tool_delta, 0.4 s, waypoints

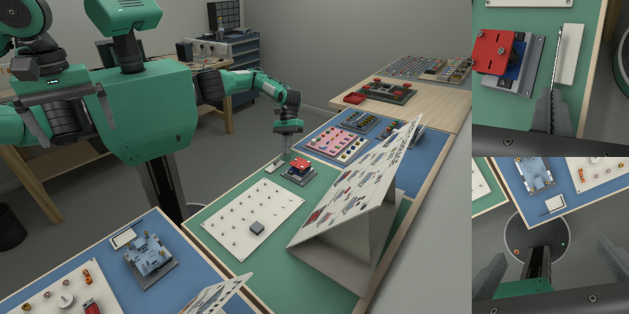R -329 215 419, 0 100 0, -85 0 -52, 110. L 171 517 757, -10 80 -59, -69 37 62, 2. Camera 556, -3 58 82, 100 5 0

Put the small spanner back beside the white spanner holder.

R500500500500500500500 L500509508513502514498
